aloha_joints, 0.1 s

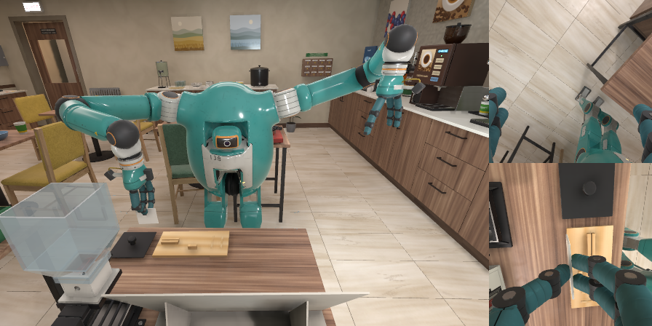R joints 88 70 -74 110 99 -86 -121, 422 -221 200, -8 1 -100, -100 -1 8, 0, tips 0 -7 145, 12 7 147, -12 8 146. L joints 107 120 -73 108 -66 109 -39, 283 494 404, 0 0 -100, 58 -82 0, 126, tips 0 75 145, 12 -74 147, -12 -74 147. Torso joints 475. Base. Camera 999 91 601, -91 -3 -41, -2 100 -2
[1.868, 2.095, -1.281, 1.889, -1.156, 1.905, -0.683, 1.00, 0.000, 0.075, 0.145, 0.012, -0.074, 0.147, -0.012, -0.074, 0.147, 1.543, 1.216, -1.285, 1.922, 1.721, -1.506, -2.119, 0.00, 0.000, -0.007, 0.145, 0.012, 0.007, 0.147, -0.012, 0.008, 0.146, 0.475, 0.000, 0.000, 0.000]

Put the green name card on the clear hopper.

[1.868, 2.096, -1.281, 1.889, -1.155, 1.905, -0.683, 1.00, 0.000, 0.075, 0.145, 0.012, -0.074, 0.147, -0.012, -0.074, 0.147, 1.603, 1.247, -1.238, 1.883, 1.731, -1.556, -2.157, 0.00, 0.000, 0.001, 0.142, 0.012, 0.001, 0.144, -0.012, 0.002, 0.143, 0.475, 0.000, 0.000, 0.000]
